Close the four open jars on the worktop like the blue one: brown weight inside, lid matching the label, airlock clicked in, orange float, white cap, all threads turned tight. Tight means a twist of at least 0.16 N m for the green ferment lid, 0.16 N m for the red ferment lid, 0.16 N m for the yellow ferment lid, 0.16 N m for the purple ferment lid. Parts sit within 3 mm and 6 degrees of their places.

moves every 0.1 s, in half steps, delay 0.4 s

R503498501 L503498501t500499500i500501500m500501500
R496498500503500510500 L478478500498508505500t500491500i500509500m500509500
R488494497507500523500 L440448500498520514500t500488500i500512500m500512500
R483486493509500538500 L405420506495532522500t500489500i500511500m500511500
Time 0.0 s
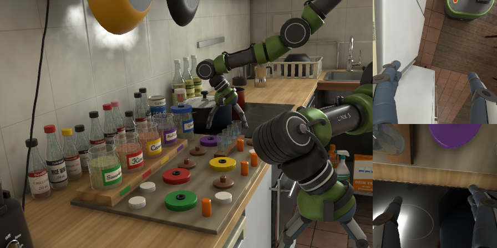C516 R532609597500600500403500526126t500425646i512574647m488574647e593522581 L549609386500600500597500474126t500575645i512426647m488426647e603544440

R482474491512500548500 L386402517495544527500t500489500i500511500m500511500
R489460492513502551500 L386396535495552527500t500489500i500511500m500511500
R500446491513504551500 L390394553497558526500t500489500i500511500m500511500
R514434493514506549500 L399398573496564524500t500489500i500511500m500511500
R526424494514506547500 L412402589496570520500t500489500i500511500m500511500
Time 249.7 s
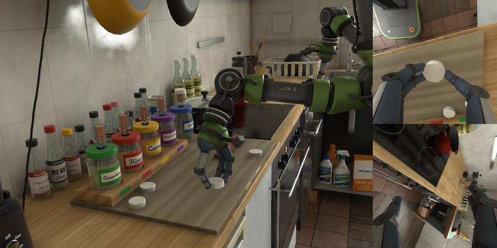C516 R624561629476565572479424562126t500425646i512574647m488574647e656546524 L505598462499600500430500429033t500526645i512473647m488476646e599548455

L379408529500498500500
L377410530
L374414529
L372418530502498499500
L368424530
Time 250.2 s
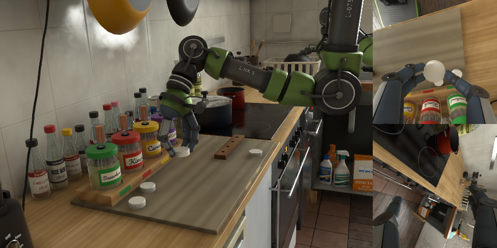C516 R623561629476565572479424562126t500425646i512574647m488574647e656546524 L481577467501600501430501429033t500526645i512473647m488476646e572549461

L366430531
L364444532
L369462532t500480493i500518494m500518494
L397488525501498502500t500477492i500520494m500520493
L431510518t500475490i500522493m500522492
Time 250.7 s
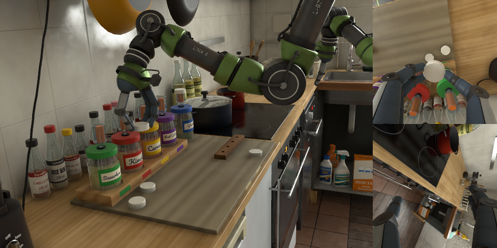C516 R623561629476565572479424562126t500425646i512574647m488574647e656546524 L458563473502600501431502428033t500526645i512473647m488476646e544540468

L465516510m500521492
L487512504500500500500
Lt500480494i500518495m500517495
Lt500483495i500516495m500515495
L503498501501500502500
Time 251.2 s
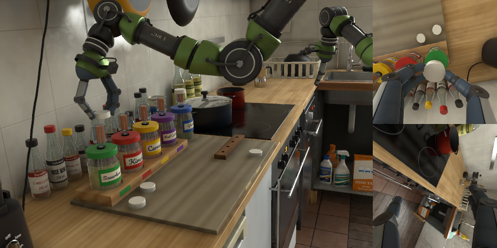C516 R623561629476565572479424562126t500425646i512574647m488574647e656546524 L436559478502600501431502427033t500525644i512474647m488477646e527529472

hold
hold
hold
L504498498
hold
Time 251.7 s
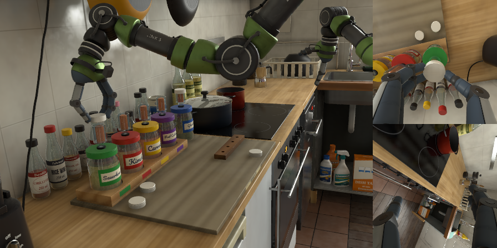C516 R623561629476565572479424562126t500425646i512574647m488574647e656546524 L435560478502600502431502427033t500526645i512474647m488477646e527529472

hold
hold
hold
L504498500
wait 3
L503506501
L501512502
L502520504
L502522504
L503524501
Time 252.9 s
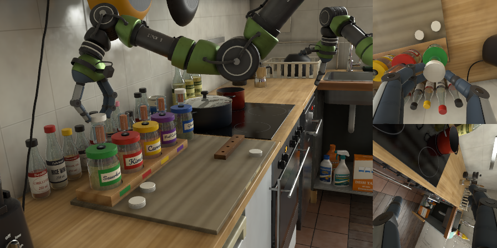C516 R623561629476565572479424562126t500425646i512574647m488574647e656546524 L435560478502600502431502427033t500526645i512474647m488477646e527529472

L503522501500500500500
L504520500
L506524499t500481494i500517496m500516495
L506530499t500478493i500518495m500518494
L504534498t500475491i500520494m500520493
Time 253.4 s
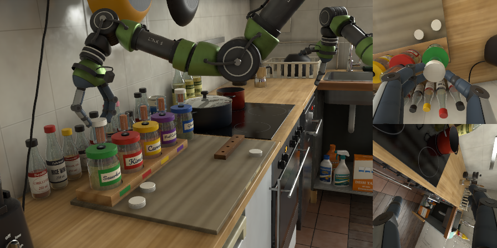C516 R623561629476565572479424562126t500425646i512574647m488574647e656546524 L435564479501600502431502428033t500526645i512474647m488477646e528530472

L505532497t500474490i500521493
Lm500520493
Li500521494
hold
hold
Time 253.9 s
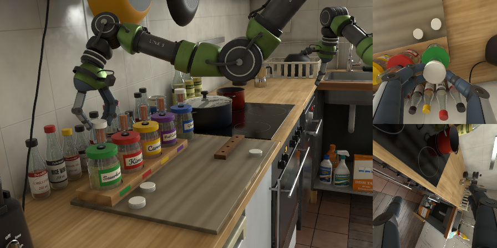C516 R624562629476565572479424562126t500425646i512574647m488574647e656546524 L435567479501600502431502427033t500526645i512474646m488478645e528530472

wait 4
L505506497t500486496i500511498m500510498
L505496497t500499500i500501500m500501500
L505496497t500501500i500499500m500499500
L505494497t500502500i500497500m500497500
L505482497t500503500i500496500m500496500
L509468496500502500500t500506500i500493500m500491500
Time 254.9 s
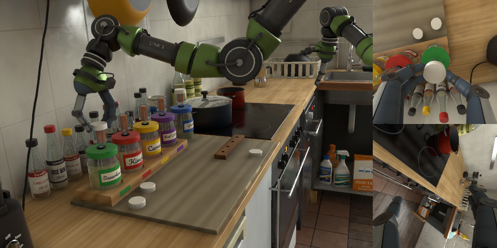C516 R623562629476565572479424562126t500425646i512574647m488574647e656546524 L435567479501600502431502427033t500527645i512474646m488477646e528530472

L523458483500510500500t500507500m500490500
L543466469498520501500t500504500m500493500
L561504451498528501500m500497501
L573546440498532501500
L577582439499532503500
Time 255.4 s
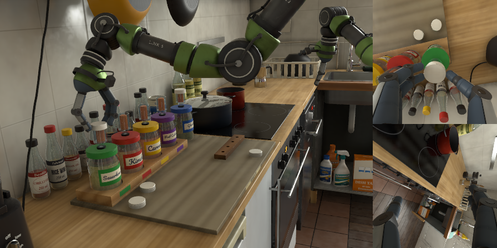C516 R623561629476565572479424562126t500425646i512574647m488574647e656546524 L436564478502600502431502428046t500532645i512468646m488470646e529530471

L575602440499530503500
L570614447499526503500
L562620453498524501500
L551624462500520500500
L541624469500518500500
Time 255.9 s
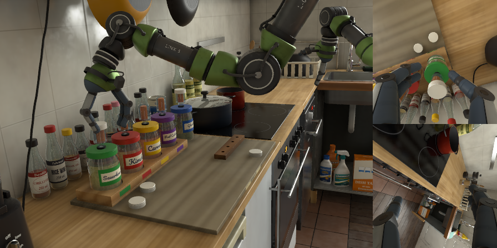C516 R623561629476565572479424562126t500425646i512574647m488574647e656546524 L447569469501600500419501442052t500535645i512466646m488465647e544540465

L528604480501514502500
L518578487
L509546496
hold
hold
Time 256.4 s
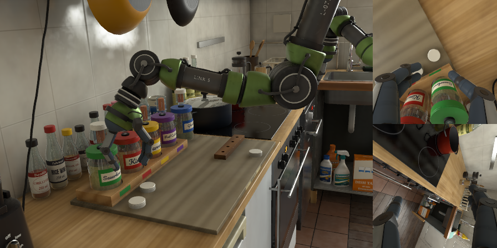C516 R623561629476565572479424562126t500425646i512574647m488574647e656546524 L457592461501600500411501454052t500535645i512466646m488465647e559546461

hold
hold
L502508499
L501522497500502500500
L499544498
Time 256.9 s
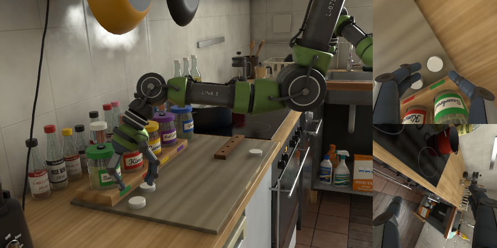C516 R623561629476565572479424562126t500425646i512574647m488574647e656546524 L459600460500600500410500457052t500535645i512466646m488465647e561546461

L499560498
L500560500
L502550499
L502530499
hold
hold
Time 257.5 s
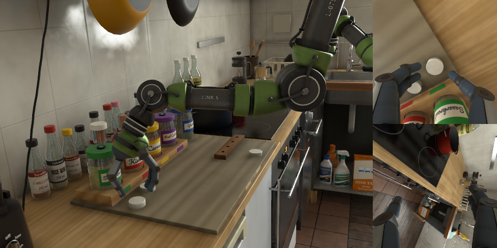C516 R623561629476565572479424562126t500425646i512574647m488574647e656546524 L458607460501600500409501457052t500535645i512466646m488465647e560546461

L502500499
hold
hold
hold
Lt500496501i500504501m500504500
